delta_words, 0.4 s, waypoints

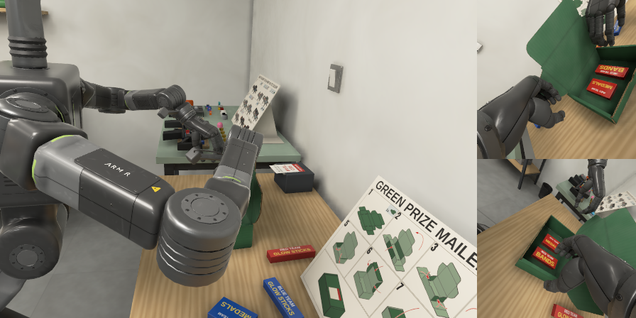R -23 412 764, 0 100 0, -26 0 97, 66, tips 15 6 125, 21 87 126, 4 87 125, -12 87 122, -28 89 109. L -81 384 1024, 14 99 -4, -95 15 28, 22, tips 15 -29 124, 21 -65 125, 4 -65 125, -12 -65 121, -28 -67 109. Base. Camera 1325, 1 35 94, 100 -4 0

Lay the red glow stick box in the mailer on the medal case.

R right 39 up 3 near 108 tipaway 0 open 1t500500500i500500500m500500500r500500500l500501500 L left 1 tipaway 0 open 1t500501499i500501500m500500500r500500500l500500500 B500500500
